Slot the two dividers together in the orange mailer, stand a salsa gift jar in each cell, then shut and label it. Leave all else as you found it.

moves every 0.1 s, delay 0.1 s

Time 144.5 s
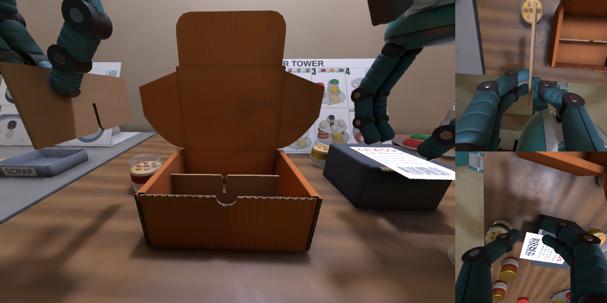C520 R551511289507600507471495596030t500476646i512523647m488523647e617447251 L467499283493599507600508498000t500506645i512493646m488493646e400441275 E502521

R557498492500487496500 L555519508501500499500
R558499492500486496500 L553519509
R558500491501485495500 L543515511
R556501492501485495500 L530511511501500500500
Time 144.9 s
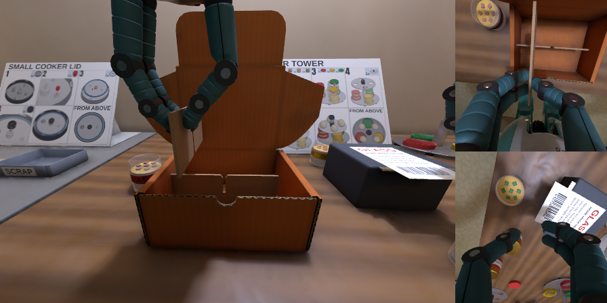C520 R576510285511599509452497588030t500476646i512523647m488523647e628446229 L490508287493599508600508499000t500506645i512493646m488493646e421445284 E502521

R548501493500487495500 L515506507
R538500494500489496500 L504502503501500499500
R521500496
R507500499500498499500
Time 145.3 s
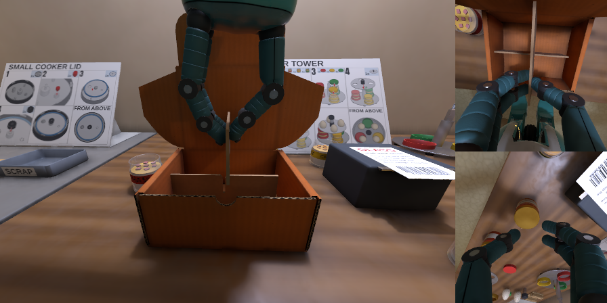C520 R596510282515598512437500578030t500476646i512523647m488523647e631445215 L496510289493599509600507499000t500506645i512493646m488493646e425446285 E502521

hold
hold
R500500500 L498504501500501501500
L496508502
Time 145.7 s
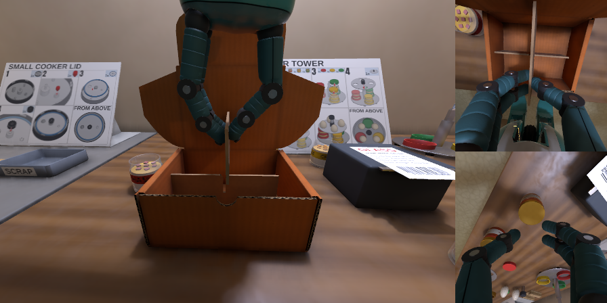C520 R596510282515598512437500578030t500476646i512523647m488523647e631445215 L496510289493599509600507499000t500506645i512493646m488493646e425446285 E502521

L496511501500501501500
L497511501500501501500
L499508500
hold
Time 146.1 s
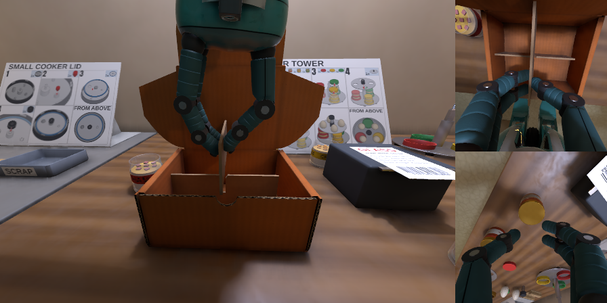C520 R596510282515598512437500578030t500476646i512523647m488523647e631445215 L494514290491599509600509497000t500506645i512493646m488493646e425449286 E502521

hold
hold
L500501501
L500503501
L500505500
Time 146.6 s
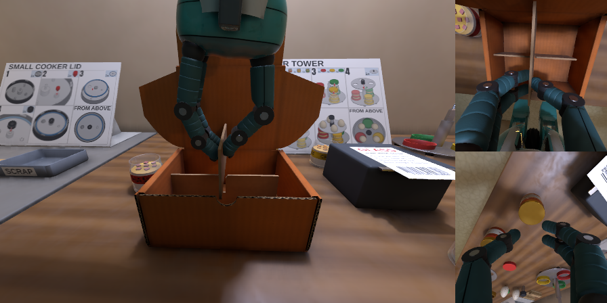C520 R596510282515598512437500578030t500476646i512523647m488523647e631445215 L494515290491599509600509497000t500506645i512493646m488493646e425449286 E502521

L500506500
L500506500
L500506500
L500505500
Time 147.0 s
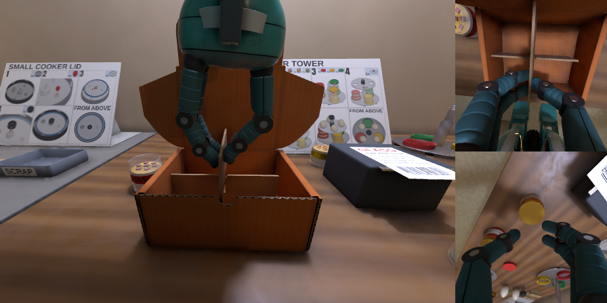C520 R596510282515598512437500578030t500476646i512523647m488523647e631445215 L494518290491599509600509497000t500506645i512493646m488493646e425451286 E502521

L500505500
L500506500
L500506500
L500506500e501499500
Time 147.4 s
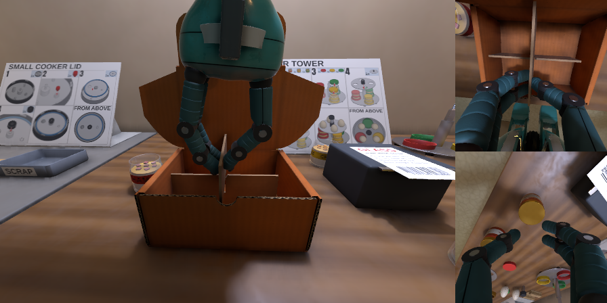C520 R596510282515598512437500578030t500476646i512523647m488523647e631445215 L494520290491599509600509497000t500506645i512493646m488493646e425452286 E502521

L500505500
L500505500
L500506500
L500506500
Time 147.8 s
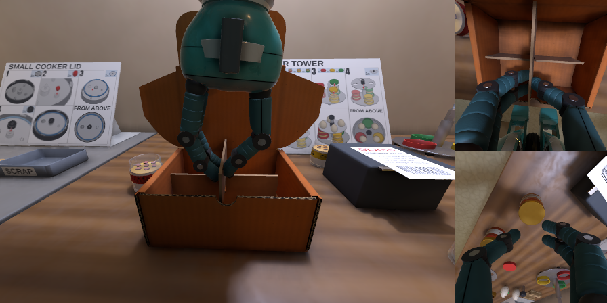C520 R596510282515598512437500578030t500476646i512523647m488523647e631445215 L494522290491599509600509497000t500506645i512493646m488493646e425452287 E502521

L500505500
L501505500
L501506500
L501506500
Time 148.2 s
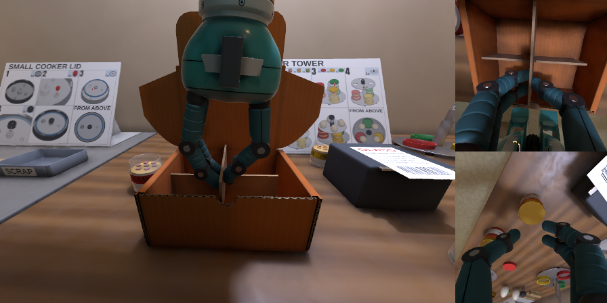C520 R596510282515598512437500578030t500476646i512523647m488523647e631445215 L494525290491599509600509497000t500506645i512493646m488493646e426454287 E502521

L501506500
L501505499
L502505499
L502505500
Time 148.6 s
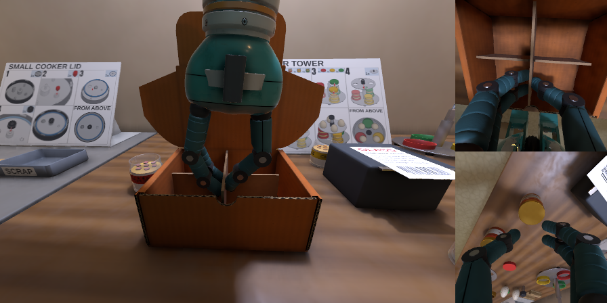C520 R596510282515598512437500578030t500476646i512523647m488523647e631445215 L495527290491599509600509497000t500506645i512493646m488493646e426455287 E502521

L502506500
L501506500
L501505500
L501505500
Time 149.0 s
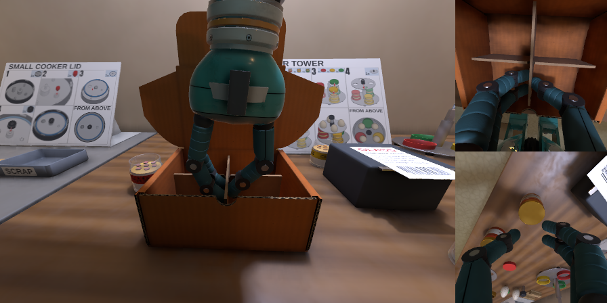C520 R596510282515598512437500578030t500476646i512523647m488523647e631445215 L495530290491599509600509497000t500506645i512493646m488493646e427457287 E502521

L500506500
L500505500
L500500500
hold
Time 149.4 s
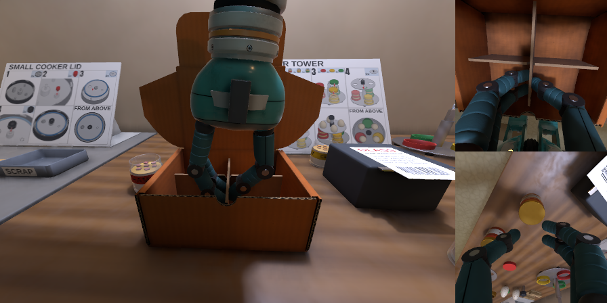C520 R596510282515598512437500578030t500476646i512523647m488523647e631445215 L496531290492599509600509497000t500506645i512493646m488493646e427457288 E502521

hold
hold
hold
hold
Lt500488495i500510496m500511495
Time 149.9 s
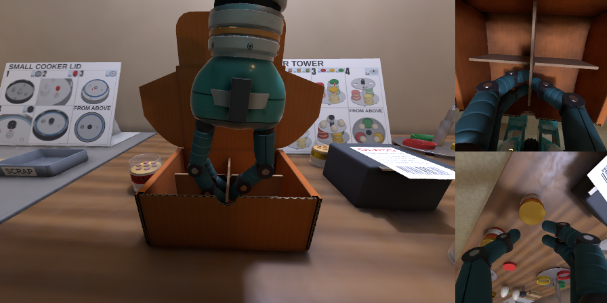C520 R596510282515598512437500578030t500476646i512523647m488523647e631445215 L496530290491599509600509497000t500508646i512492647m488492647e427457288 E502521

Lt500501500i500501500m500501500
Lt500501500i500499500m500499500
Lt500503500i500497500m500497500
Lt500503499i500496499m500496499
Lt500509500i500492500m500492500
hold
Lt500506500
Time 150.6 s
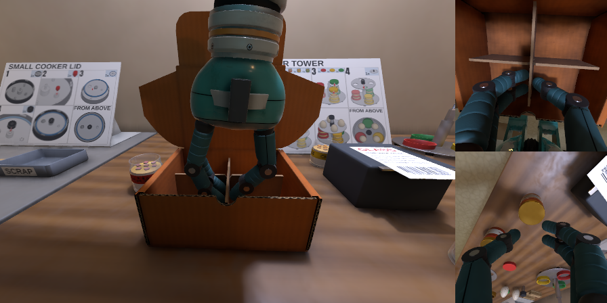C520 R596510282515598512437500578030t500476646i512523647m488523647e631445215 L496530290491599509600509497011t500514645i512486646m488486646e427457288 E502521

Li500498500
hold
hold
hold
R500511500t500492500i500508500m500508500 L500489500t500509500i500491500m500492500
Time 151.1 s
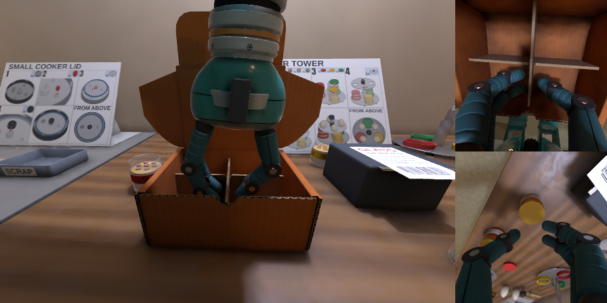C520 R596510282515598512437500578030t500476646i512523647m488523647e631445215 L496530290491599509600509497018t500518645i512483646m488483647e427457288 E502521

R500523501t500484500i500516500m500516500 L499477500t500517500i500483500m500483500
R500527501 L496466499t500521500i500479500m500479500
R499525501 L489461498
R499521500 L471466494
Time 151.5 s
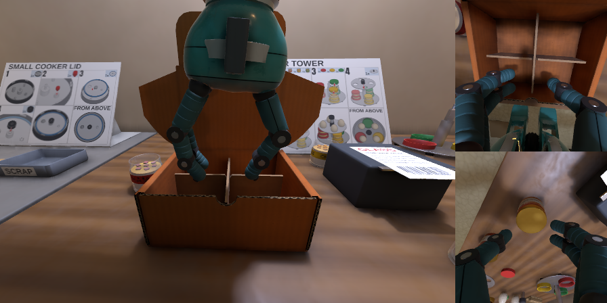C520 R596520283515598512437500578059t500461646i512538647m488538647e631447217 L493517289492599509600509497056t500537645i512464646m488464647e424450286 E502521

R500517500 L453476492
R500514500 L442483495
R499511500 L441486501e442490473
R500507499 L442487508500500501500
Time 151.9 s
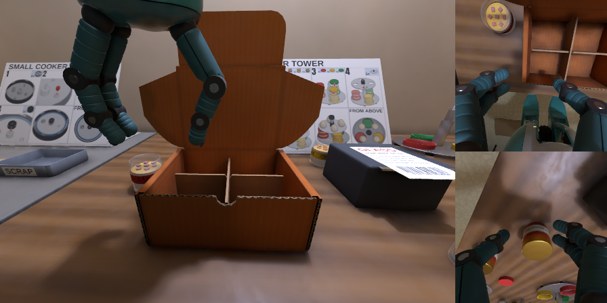C520 R596527283515598512437500578061t500460646i512539647m488539646e632449219 L471509287492599509600508497062t500540645i512461646m488461647e401445277 E502521

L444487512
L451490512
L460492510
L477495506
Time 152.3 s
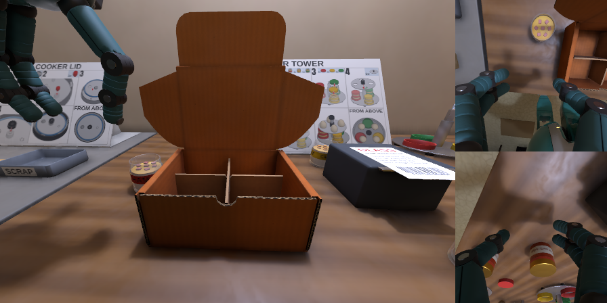C520 R596528283515598512437500577061t500460646i512539647m488539646e632449219 L450504292492599509600508497062t500540645i512461646m488461647e384444264 E502521

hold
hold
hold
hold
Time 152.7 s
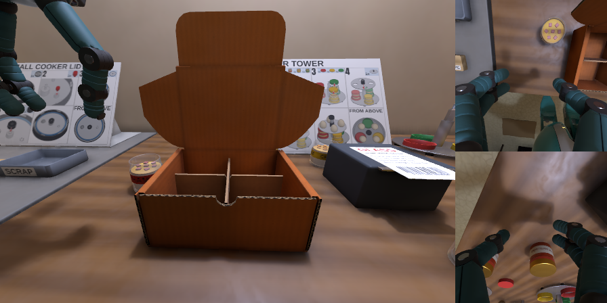C520 R596528283515598512437500577061t500460646i512539647m488539646e632449219 L448503293491599509600509497062t500540645i512461646m488461647e382444263 E502521

hold
R506488508
R514477517
R522479527
R526487533
